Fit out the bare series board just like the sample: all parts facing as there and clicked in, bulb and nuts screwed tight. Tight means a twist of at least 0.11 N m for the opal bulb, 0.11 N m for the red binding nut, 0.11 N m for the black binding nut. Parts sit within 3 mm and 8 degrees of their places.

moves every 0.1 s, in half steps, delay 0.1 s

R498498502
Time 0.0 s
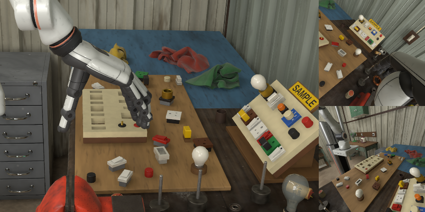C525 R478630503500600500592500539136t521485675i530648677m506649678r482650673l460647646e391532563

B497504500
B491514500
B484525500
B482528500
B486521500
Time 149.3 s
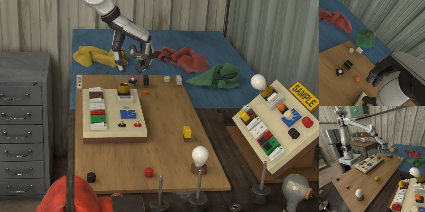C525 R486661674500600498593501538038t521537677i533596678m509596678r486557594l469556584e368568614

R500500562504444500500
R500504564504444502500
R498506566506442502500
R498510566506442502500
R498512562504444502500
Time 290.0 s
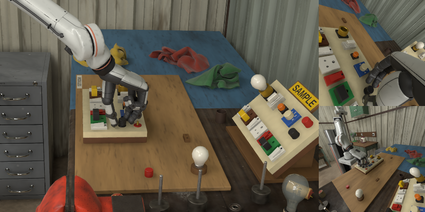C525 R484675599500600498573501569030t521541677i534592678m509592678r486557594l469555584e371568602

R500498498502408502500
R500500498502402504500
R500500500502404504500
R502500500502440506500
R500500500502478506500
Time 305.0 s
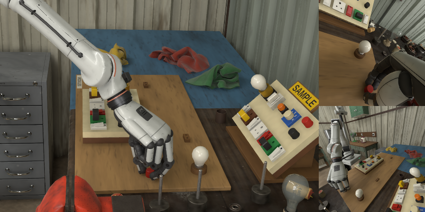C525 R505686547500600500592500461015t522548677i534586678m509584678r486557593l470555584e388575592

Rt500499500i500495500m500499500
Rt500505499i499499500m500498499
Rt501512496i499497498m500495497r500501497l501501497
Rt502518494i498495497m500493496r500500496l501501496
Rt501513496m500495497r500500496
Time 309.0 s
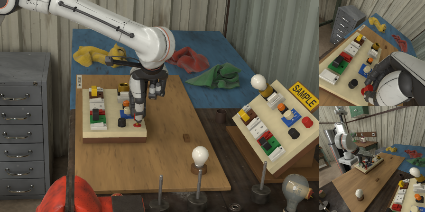C525 R496671600499600500491500600009t522551676i535584678m509581678r486561580l469559572e406586593

R496508500
R498510502
R498510500
hold
hold
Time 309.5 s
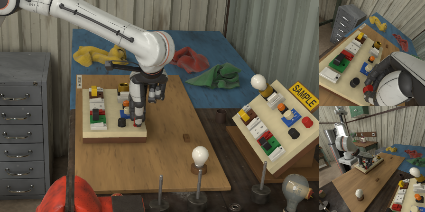C525 R496674600499600500491500600009t521551676i534583678m509580678r486561580l469559572e407586593

hold
R496498500500520498500
R496498502500542498500
R494498502500566500500
R494498502500586500500
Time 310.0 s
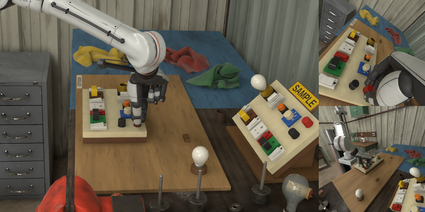C525 R496674600499600500512500599009t521550676i534582678m509580678r486561580l469559572e403583593

R494498502500592498500
R492498502498590496500t503518494i497492497m500493497
R492498504498582496500
R494498504498568496500
R494498504498558498500
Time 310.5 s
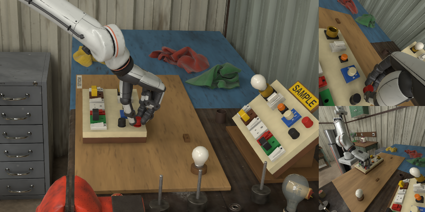C525 R495674600499600501580501560010t521551676i533583678m509580678r486561580l469559572e381571599

R494498504498554500500
R494500504498550500500
R494500504498542498500
R496498504498536498500
R496498504500534500500
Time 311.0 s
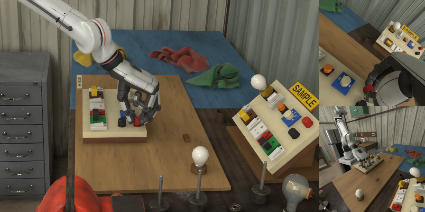C525 R494674600500600501598500518010t521551676i533584678m509581678r486561580l469559572e370568604

R496500504500534500500
R496498506498534500500
R496498506498534502500t503516495i498490496
R496498506500534502500
R496498504500536500500
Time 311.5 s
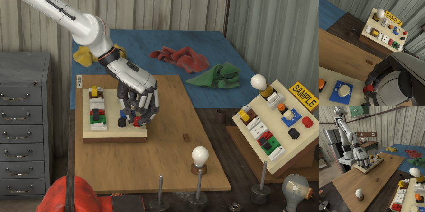C525 R494674600500600501599500485010t521551676i533584678m509581678r486561580l469559572e367567606

R496498504498536500500
R498498506498534502500
R498498504500534502500
R498498504500542500500
R498498504498558500500
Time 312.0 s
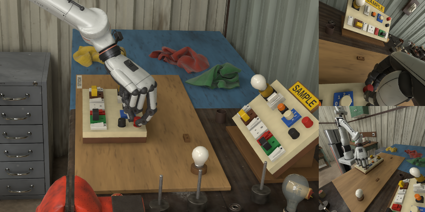C525 R494674600500600501588501453010t522552676i534584678m509581678r486561580l469559572e368567607

R500498504498572500500
R500498504500582502500
R500498504500590502500
R502498504498596502500
R502498504498598502500
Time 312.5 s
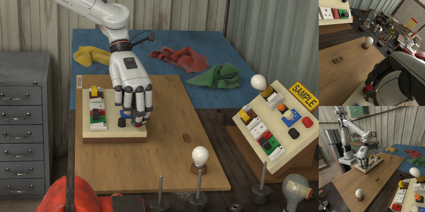C525 R494674601501600501534500406010t522551676i534585678m509581678r486561580l469559572e381571612

R502498502500598502500
R502498500502598502500
R502500500502594502500
R500500500500558502500
hold
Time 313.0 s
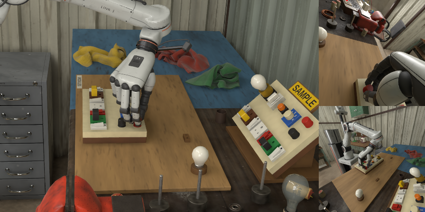C525 R495674602501600500449500414010t522551676i534584678m509580678r486561580l469559572e406584616

hold
R498498500502500500500
hold
Rt501512496i499492497m499495497
Rt500504499i500497499m500498499
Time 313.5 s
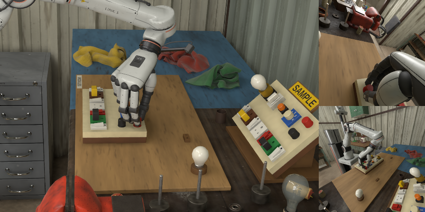C525 R495674602501600500446500416010t523551676i534584678m509580678r486561580l469559572e409587616

R498498500500498500500t500499500i500501500m500501500
R498498500500494500500t500499500i499502500m500501500
R498498500500490500500t500498500i499502500m500502500
R498494500500484500500t500498500i500502500m500503500
R498490500500472500500t500494500i500505500m500508500r500499502l500499502
R498484500500440500500t499495500i500506500m500509500r500500505l500500504
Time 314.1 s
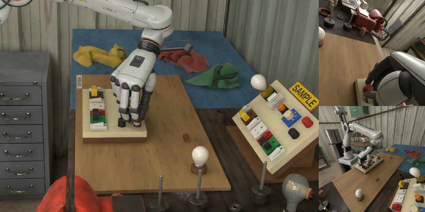C525 R495674602500600500453500412016t522548677i534587678m509583678r486561580l469559572e407585616

R498484498500410500500i500504500m500505500r500499506l501497507
R496486498500400498500i500500501r500499504l501499504
R496492500500400498500i500497500r500496506l501498506
R498496500500404498500r500497505l501499506
R498496498502404496500r500498505l501498504
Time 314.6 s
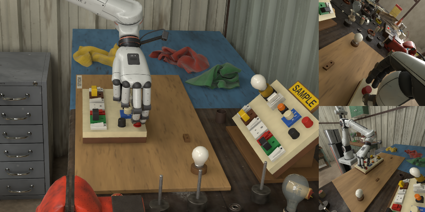C525 R495672601499600500528501404026t522543677i534591678m509590678r486559587l469557580e386573613

R498496498502414496500r500500503l500500502
R496496498502430496500r500500503l500500501
R498498500502440496500
R498496498502444496500
R498496496502452498500
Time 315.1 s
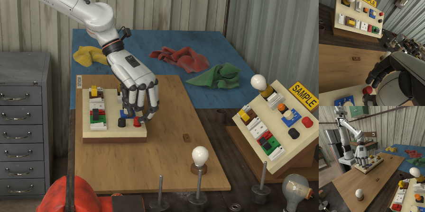C525 R495672601499600500586501449026t522543677i534590678m509590678r486557594l469556585e369568608

R500496496502460498500
R500498498502464498500
R498498498502464498500
R498498498502466498500
R500498498502466500500
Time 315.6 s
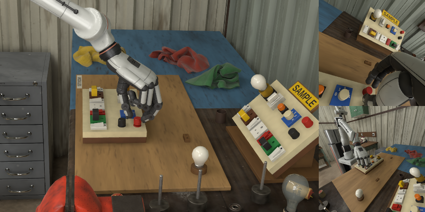C525 R494671601499600500599501487026t522543677i534590678m509590678r486557594l469556585e366567606

R500500498502464500500
R500500498502462500500
R500498498502462500500
R500498500502462500500
R498500500502462500500
